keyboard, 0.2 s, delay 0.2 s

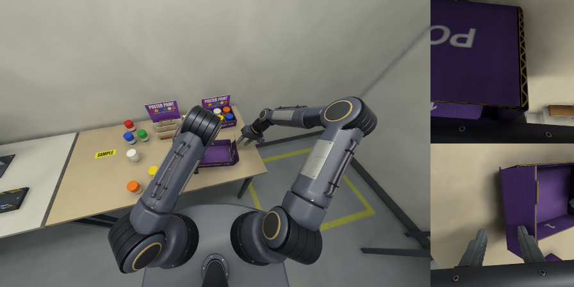R 155 682 478, -43 90 -3, -90 -43 -5, 43. L -123 761 472, -6 75 66, -100 -1 -7, 9. Base. Head -1 55. Camera 786, 0 82 57, 100 0 0

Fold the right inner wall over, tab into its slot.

R> a16 f12 w3 i5 e2 L> x9
